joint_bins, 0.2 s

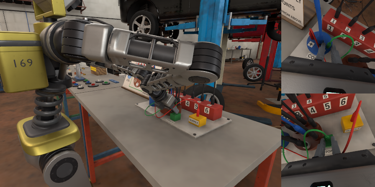R joints 76 52 -109 123 18 -73 101, 465 -211 60, 70 -11 -71, -15 -99 0, 19. L joints 74 2 -97 80 30 -84 98, 549 -33 81, 70 14 -70, 19 -98 0, 19. Torso joints 474. Base. Camera -126 -638 355, 64 72 -28, 75 -67 -1

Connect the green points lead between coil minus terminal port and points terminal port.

132 130 127 135 130 123 129 44 130 129 130 135 129 122 129 44 127 128 128 128
